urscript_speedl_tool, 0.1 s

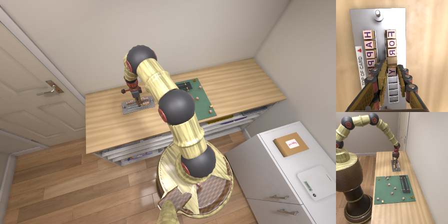R -232 963 608, 3 100 -10, 28 -10 -95, 21. Base. Camera 1015, 0 88 48, 100 0 0

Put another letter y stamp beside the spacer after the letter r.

speedl(in_tool([-0.001, 0.002, 0.021, 0.06, 0.03, 0.01]), a=5)
rq_move(223)
set_base([0.000, 0.000, 0.00])
